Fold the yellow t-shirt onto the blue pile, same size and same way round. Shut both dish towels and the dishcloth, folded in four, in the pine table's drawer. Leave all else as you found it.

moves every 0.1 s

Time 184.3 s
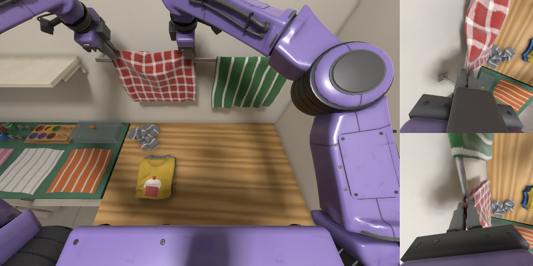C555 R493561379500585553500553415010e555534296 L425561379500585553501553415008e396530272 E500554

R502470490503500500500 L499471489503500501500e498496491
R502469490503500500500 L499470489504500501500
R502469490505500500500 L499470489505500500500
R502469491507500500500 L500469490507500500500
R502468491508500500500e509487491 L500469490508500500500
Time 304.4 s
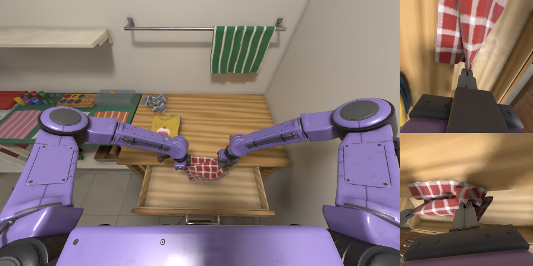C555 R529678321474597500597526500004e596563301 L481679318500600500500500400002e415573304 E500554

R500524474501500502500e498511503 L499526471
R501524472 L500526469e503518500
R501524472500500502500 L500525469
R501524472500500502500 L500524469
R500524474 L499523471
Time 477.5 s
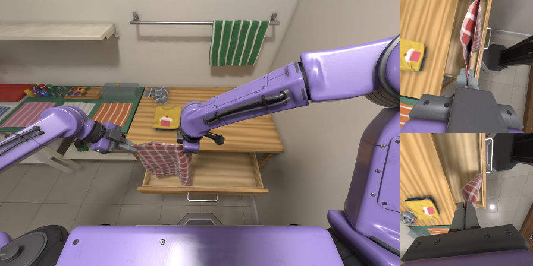C555 R491622315484598513500513401006e566521286 L439620315547588509500511401007e368571239 E500554

R499495507508502490500 L499500508
R500497507509502489500 L500500507499499503500
R500497506509502489500 L499501505500500504500
R501498504509502490500 L499501503500500504500
R501499503508502491500 L499501502
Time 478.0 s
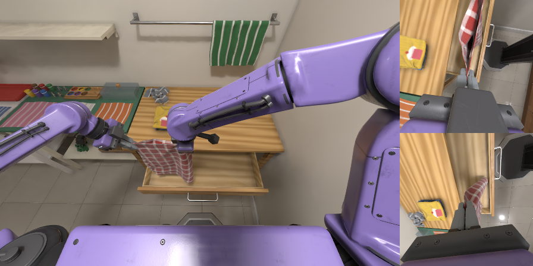C555 R491620318498597524500524403006e555517281 L439620318543590509500510401007e369573243 E500554

R502502501506501493500 L500503501500499502500
R501508499504501496500 L501508499
R501515498 L501516497
R500523496 L501524495
R500528494 L500528494
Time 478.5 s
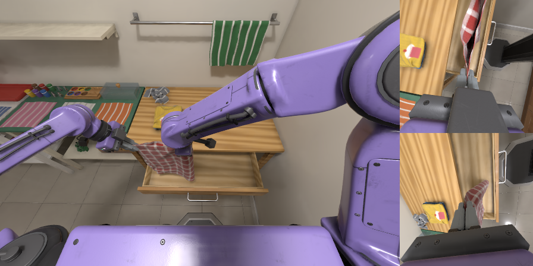C555 R491624318505595530500530405006e548517278 L439624317541591510500510401007e369573243 E500554

R500527494 L500527494
R500522495 L500522495
R500514497 L500514496
hold
hold
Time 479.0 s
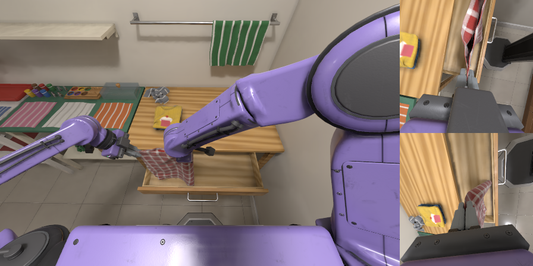C555 R491632316505595530500530405006e543519279 L439633316541591509500510401007e369573241 E500554

hold
hold
hold
hold
hold
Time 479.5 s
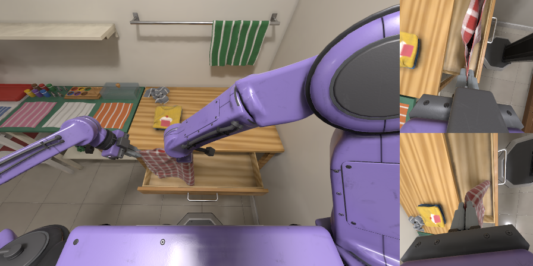C555 R491632316505595530500530405006e542519279 L439633315541591510500510401007e369573241 E500554

hold
hold
hold
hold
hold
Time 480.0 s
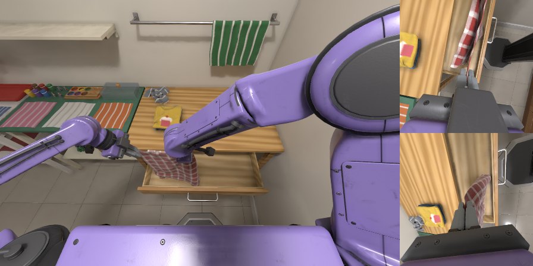C555 R491632316505595530500530405006e542519279 L439633315541591510500510401007e369573241 E500554

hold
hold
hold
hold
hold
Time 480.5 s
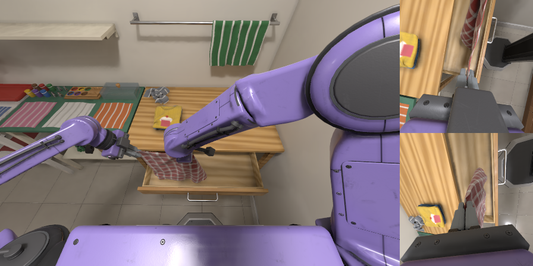C555 R491632316505595530500530405006e542519279 L439633315541591510500510401007e369573241 E500554

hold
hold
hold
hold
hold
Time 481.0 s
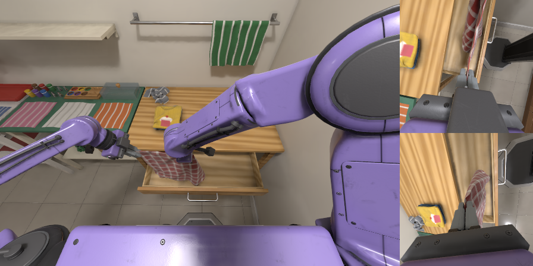C555 R491632316505595530500530405006e542519279 L439633315541591510500510401007e369573241 E500554

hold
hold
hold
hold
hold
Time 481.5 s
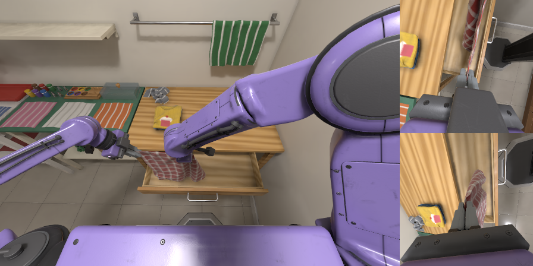C555 R491632316505595530500530405006e542519279 L439633315541591510500510401007e369573241 E500554

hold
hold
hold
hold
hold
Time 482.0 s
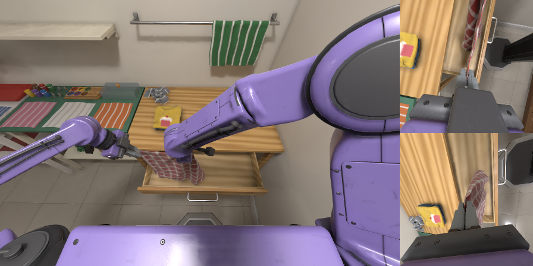C555 R491632316505595530500530405006e542519279 L439633315541591510500510401007e369573241 E500554

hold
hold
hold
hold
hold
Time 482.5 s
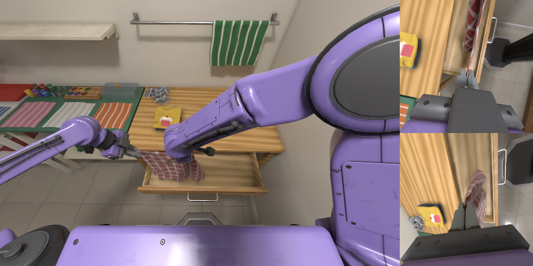C555 R491632316505595530500530405006e542519279 L439633315541591510500510401007e369573241 E500554

R500500499
R500500499500499501500 L500500500500500501500
R500501498500499503500 L500500499
R501501497500498505500 L500501497500500502500
R501502496500498506500 L500502496500500502500
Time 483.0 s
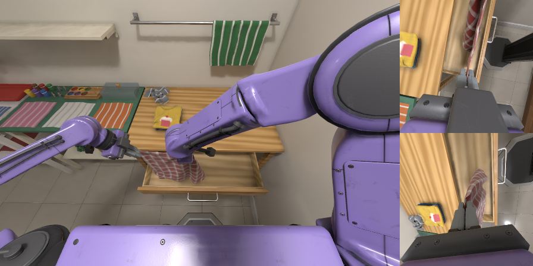C555 R491633315502595530500530405006e543519279 L439633315540591510500510401007e369573241 E500554

R501502495500498507500 L501502495500500502500
R500502495500498507500e510497500 L501502494500500502500
R500502495500498507500 L500502495500500502500
R500502496500498505500 L500502496
hold
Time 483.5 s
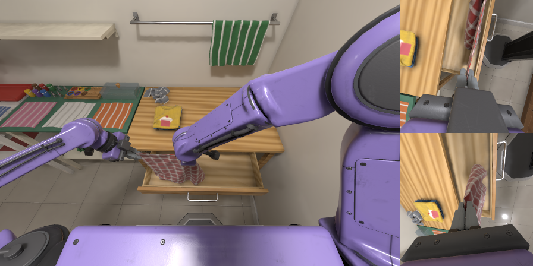C555 R491634313492595530500530405006e546517279 L439633313538592510500510401007e369573241 E500554

R500500499500500502500
R500499500500500501500
hold
R501500500
hold
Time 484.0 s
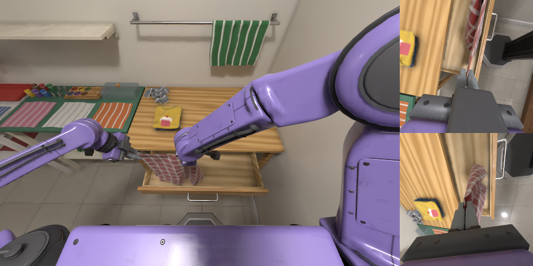C555 R491633313491595529500530404006e547517279 L439634313538592510500510401007e369573241 E500554

hold
hold
hold
hold
hold
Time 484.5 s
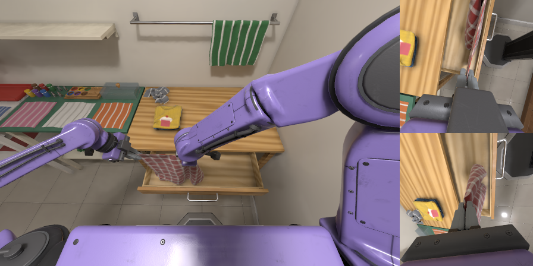C555 R491634313491595529500530404006e547517279 L439634313538592510500510401007e369573241 E500554

hold
hold
hold
hold
hold
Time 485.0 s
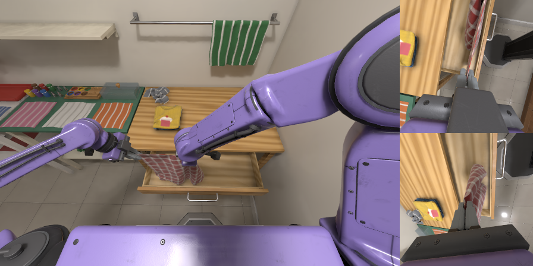C555 R491634313491595529500530404006e547517279 L439634313538592510500510401007e369573241 E500554

hold
hold
hold
hold
R502492501499500499500 L503495502499500498500
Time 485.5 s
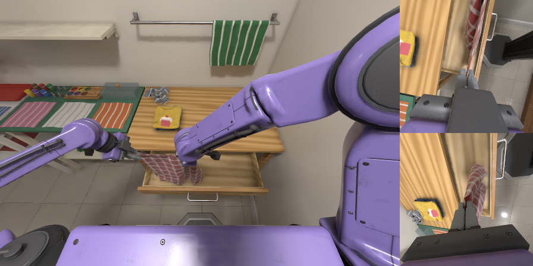C555 R491634313491595529500530404006e547517279 L439634313538592510500510401007e369573241 E500554

R505483503 L507490504498500495500
R508472506498501498500 L512484507497501490500
R512465508497501497500 L517481509497501487500
R513461509496501497500 L520480509496501485500
R514460509495501496500 L522481510496500484500
